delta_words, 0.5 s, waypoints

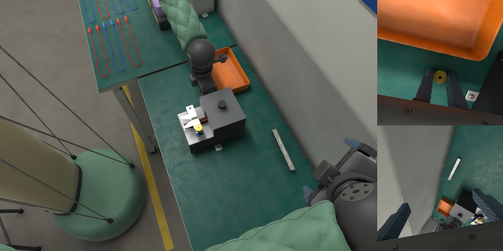R 223 507 160, 18 80 57, -58 56 -60, 110. L -20 820 568, 0 100 0, 34 0 -94, 23. Base. Camera 836, -8 88 46, 100 10 0

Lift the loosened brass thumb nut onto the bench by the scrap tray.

R right 1 L right 0 tipaway 0 open 14 B500500500
